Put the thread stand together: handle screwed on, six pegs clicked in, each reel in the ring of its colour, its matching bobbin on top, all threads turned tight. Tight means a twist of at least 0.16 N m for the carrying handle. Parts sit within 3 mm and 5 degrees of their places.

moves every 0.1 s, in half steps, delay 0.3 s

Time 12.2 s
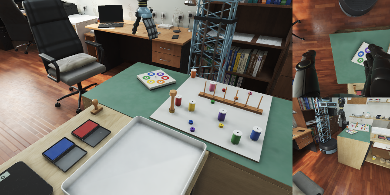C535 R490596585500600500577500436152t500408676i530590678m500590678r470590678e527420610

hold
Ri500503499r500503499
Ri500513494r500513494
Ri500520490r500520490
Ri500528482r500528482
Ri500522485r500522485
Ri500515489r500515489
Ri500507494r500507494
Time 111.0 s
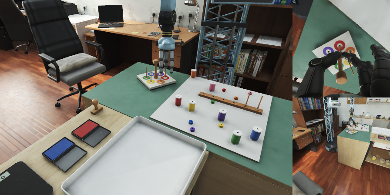C535 R526629523499600491497491400000t500488675i530595676m500511678r470596675e536446546

R500508500
R502508500
R500510500
R500510500
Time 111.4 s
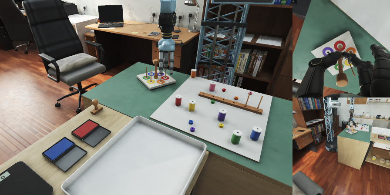C535 R526631523499600490497490401000t500488675i530595676m500511678r470596675e536447545

hold
hold
R500502498t500508497m500486494
Rt500503499m500495498
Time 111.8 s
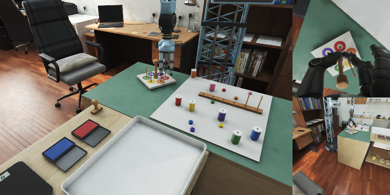C535 R526632523499600490497490401000t500488675i530595676m500511678r470596675e536448545

R500502500t500499500m500501500
R500500500
Rt500499500
Rt500499500m500500499
R500498498t500497500m500502500
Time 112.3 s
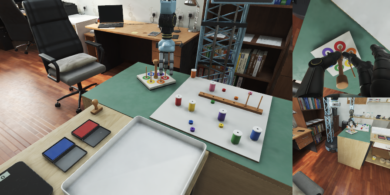C535 R526632523499600490497490401003t500487675i530595676m500513678r470596675e536448545

R500492500t500496500m500503500
R500478500m500503500
R502464500t500497500i500510495r500510495
R502460500i500517491r500516491
R500464500i500520488r500517490
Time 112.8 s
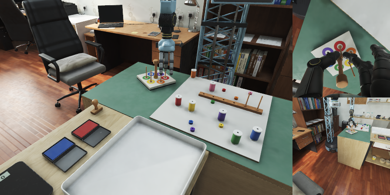C535 R526630523499600490497490401009t500484675i530595676m500516678r470596676e536446546

R500480500t500499500i500516489r500515490
R500492500i500512490r500512492
Ri500509492r500509493
Ri500506495r500507494
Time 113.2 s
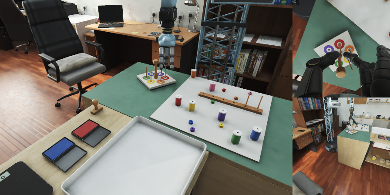C535 R526623523499600490497490401011t500482675i530613667m500517678r470611667e538441548

R500500498i500504497r500505496
R498498487
R498496477
R498498475
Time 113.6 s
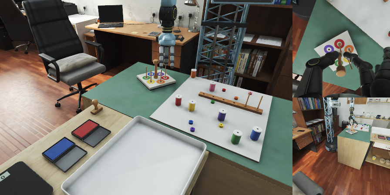C535 R526622523499600490497490401012t500481676i530624657m500517678r470623658e538440549

R497500481
R498504489
R500506498
R502510502
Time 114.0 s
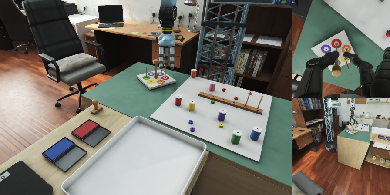C535 R526622519499600490497490401012t500481676i530625657m500517678r470625657e539440548

R502510502
R500512502t500498501
R500516502
R501518504t500495503
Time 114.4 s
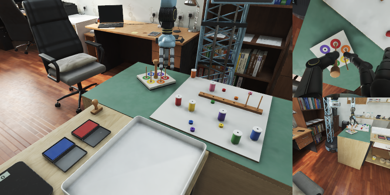C535 R526623518499600490497490400010t500484674i530625657m500517678r470625657e539441547

R501518504t500493504
Rt500492504
Rt500490504
hold
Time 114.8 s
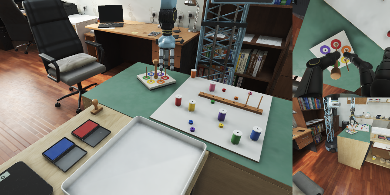C535 R526625519499600491497491400007t500486673i530625657m500517678r470625657e538443546

Rt500488505
R502512500498500500500t500488505
R502510500t500485505m500502500
R502498500t500481504m500506500
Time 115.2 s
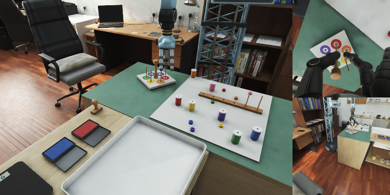C535 R526625519499600491497491400008t500485674i530625657m500517678r470625657e538443546

R507484495t500476504m500509501
R535474474498498500500t500478502m500508500
R566468451t500495499
R589476432500494500500t500505498
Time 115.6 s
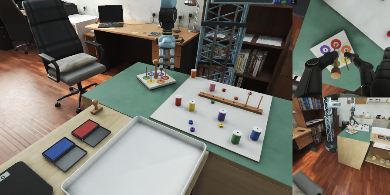C535 R526624519499600490497490400022t500475677i530625657m500520678r470625657e539442546

R598486426502492500500t500510498m500501500
R601494422502492500500
R603496423500492500500
R603496423500490500500
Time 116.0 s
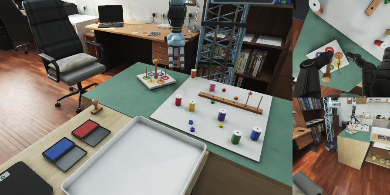C535 R543618506500599490501490401036t500467677i530625657m500526678r470625657e552436533

R601496424500490500500
R601498424500490500500
R601498422500488500500
R601498422500488500500
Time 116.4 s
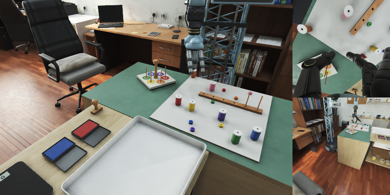C535 R562618492500600490507490401032t500471676i530625657m500526678r470625657e566435519

R601498422500490500500
R601498424500490498500
R601498424500490498500
R601498424500490500500
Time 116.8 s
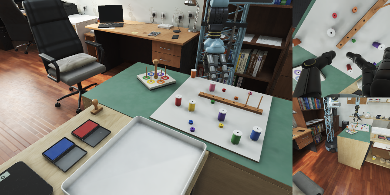C535 R587617473501600490515490402032t500471676i530625657m500526678r470625657e589435504

R601500424500492500500
R598504426500492500500
R587508432500494500500
R570516447
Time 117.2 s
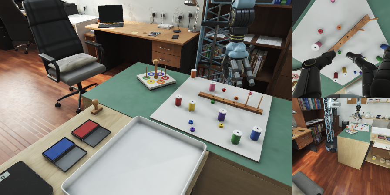C535 R608617457502600491522491403032t500471676i530625657m500526678r470625657e606437496

R551522462498498500500
R526526480498498500500
R505522493
hold
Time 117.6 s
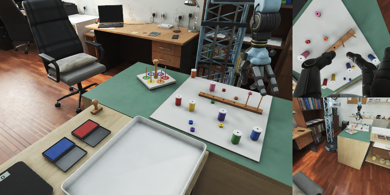C535 R623619447502600492525492403032t500471676i530625657m500526678r470625657e616441492

hold
R500500502
hold
R500500500
